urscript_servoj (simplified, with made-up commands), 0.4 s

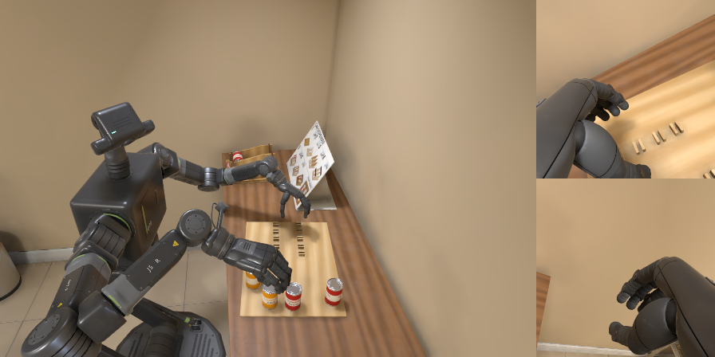R joints 135 73 -105 124 60 -74 64, 478 -326 1197, 41 -7 -91, 89 -16 42, 24, tips 16 27 124, 21 67 125, 4 66 125, -13 67 121, -28 69 109. L joints 32 38 -14 100 52 -72 26, 544 245 919, 5 -40 -91, -100 3 -7, 74, tips 15 -2 125, 21 -91 126, 4 -91 126, -13 -92 122, -28 -93 108. Torso joints 294. Base. Camera 480 -873 1843, -3 83 -56, 100 4 1
right: servoj([2.3494, 1.2676, -1.8271, 2.1619, 1.0526, -1.2987, 1.1118])
right: rq_move(191)
right: set_thumb([0.016, 0.027, 0.124])
right: set_index([0.021, 0.067, 0.125])
right: set_middle([0.004, 0.066, 0.125])
right: set_ring([-0.013, 0.067, 0.121])
right: set_little([-0.028, 0.069, 0.109])
left: servoj([0.5613, 0.6601, -0.2493, 1.7497, 0.9150, -1.2550, 0.4530])
left: rq_move(58)
left: set_thumb([0.015, -0.002, 0.125])
left: set_index([0.021, -0.091, 0.126])
left: set_middle([0.004, -0.091, 0.126])
left: set_ring([-0.013, -0.092, 0.122])
left: set_little([-0.028, -0.093, 0.108])
set_torso([0.294])
set_base([0.000, 0.000, 0.0000])

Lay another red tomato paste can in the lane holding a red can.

right: servoj([2.3493, 1.2682, -1.8270, 2.1618, 1.0530, -1.2978, 1.1115])
right: rq_move(190)
right: set_thumb([0.015, 0.027, 0.124])
right: set_little([-0.028, 0.068, 0.109])
left: servoj([0.6189, 0.4138, -0.3177, 1.5966, 0.7921, -1.1234, 0.5959])
left: set_little([-0.027, -0.093, 0.108])
